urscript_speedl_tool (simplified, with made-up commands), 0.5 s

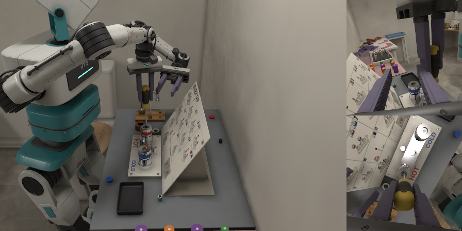R -94 590 1066, 0 100 0, -95 0 -32, 32. L -16 573 1092, -29 13 -95, -96 0 29, 52. Base. Camera 840, 2 53 85, 100 -3 0

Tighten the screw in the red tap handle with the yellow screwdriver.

right: speedl(in_tool([0.000, 0.000, -0.019, 0.00, 0.00, -0.23]), a=5)
right: rq_move(255)
left: speedl(in_tool([0.000, 0.000, 0.000, 0.00, 0.00, 0.00]), a=5)
left: rq_move(151)
set_base([0.000, 0.000, 0.000])
